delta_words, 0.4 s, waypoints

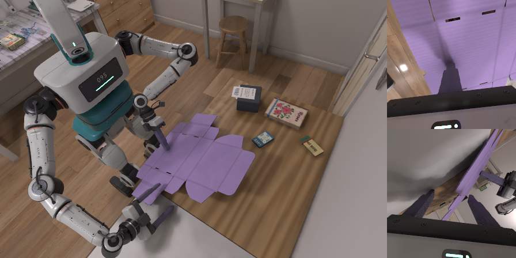R -209 900 325, 50 44 75, -45 -61 65, 95. L -224 943 583, 33 82 -47, 68 -55 -48, 0. Base. Camera 1728, -8 81 59, 100 10 0

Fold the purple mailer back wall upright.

R right 4 down 2 away 8 tipaway 0 L down 1 tipaway 0 B500500500
